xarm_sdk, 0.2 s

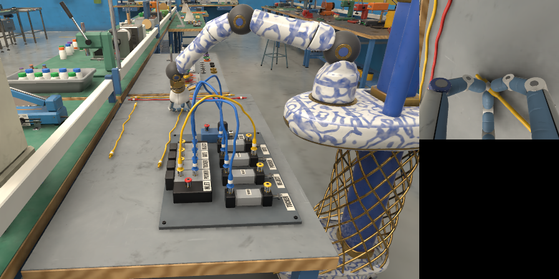R 595 -337 805, -7 -53 -84, 10 84 -54, 10, tips 0 -14 131, 12 5 132, -12 5 132. Base. Camera 543 983 1309, -5 -89 -45, -100 6 -1
arm.set_servo_cartesian([595.1, -337.0, 805.0, -147.6, -0.1, 173.2])
arm.set_gripper_position(62)
arm.move_thumb(0.0, -14.3, 131.0)
arm.move_index(11.8, 5.0, 132.4)
arm.move_middle(-11.5, 4.7, 132.5)
base.move(0.0, 0.0, 0.0)

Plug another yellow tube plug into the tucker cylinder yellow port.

arm.set_servo_cartesian([594.2, -336.9, 806.8, -147.5, -0.3, 173.1])
arm.set_gripper_position(0)
arm.move_thumb(0.0, -12.8, 131.0)
arm.move_index(6.6, 3.7, 129.4)
arm.move_middle(-6.2, 3.4, 129.5)
base.move(-0.1, 0.2, 0.0)
